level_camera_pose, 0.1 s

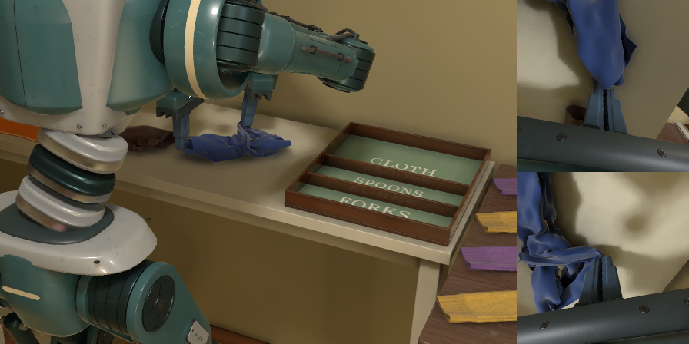R -18 672 1525, -15 99 7, -31 -11 94, 3. L -150 692 1448, -1 100 -1, -43 -1 -90, 3. Base. Camera 719, 0 46 89, 100 -1 0
R496668631485599507469489594003 L462673612499600499457499410003 B500500500

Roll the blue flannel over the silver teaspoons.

R495670632485599507467488594004 L462673612499600499457499410004
